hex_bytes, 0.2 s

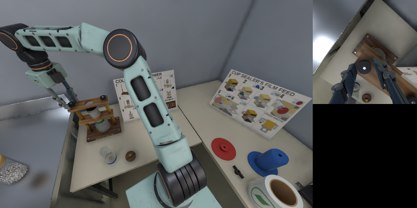R -419 385 392, 1 100 1, 29 -1 96, 41. Base. Camera 669, 0 71 70, 100 0 0

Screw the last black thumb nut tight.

8008008007FD7FF81AB38800800800
